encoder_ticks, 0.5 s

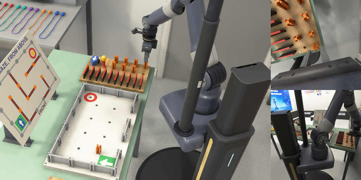R joints -17 37 98 0 45 -40, 453 122 72, 0 0 -100, 85 -53 0, 31. Torso joints 507. Base. Camera -840 743 1168, 67 -30 -68, -35 -94 7
1851,2469,3166,2046,2557,1590,31,507,0,0,2048

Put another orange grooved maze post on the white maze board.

1850,2518,3171,2045,2503,1592,31,507,0,0,2048
